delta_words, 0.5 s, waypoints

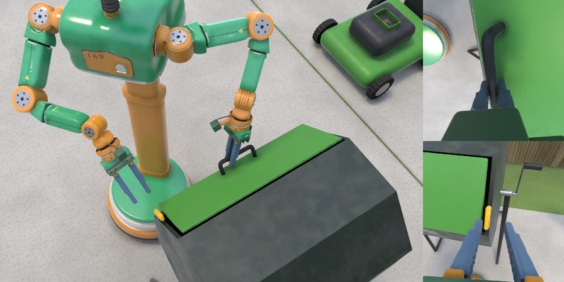R -149 1246 553, 50 70 -52, -77 9 -63, 35. L 109 1320 703, -12 92 -36, 52 -25 -82, 14. Camera 2271, 3 86 50, 100 -4 0

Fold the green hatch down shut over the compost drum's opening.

R right 22 down 34 near 12 tipaway 1 cw 5 tipleft 2 L right 6 down 13 near 5 tipaway 0 close 14
